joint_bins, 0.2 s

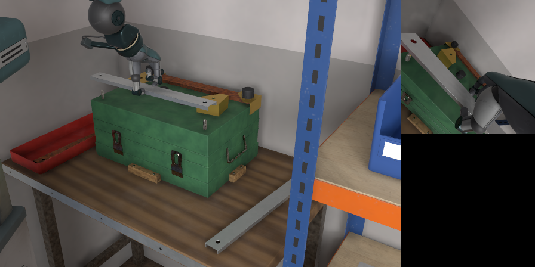R joints 36 46 132 -35 -10, 416 -242 225, -5 -9 -99, 89 -47 0, 19, tips 17 23 107, 17 69 108, 6 45 63. Torso joints 794. Base. Camera -583 -465 634, 88 9 -46, 9 -100 -1

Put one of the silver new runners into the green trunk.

128 136 125 123 128 11 128 128 128 128 128 128 128 128 128 128 128 128 128
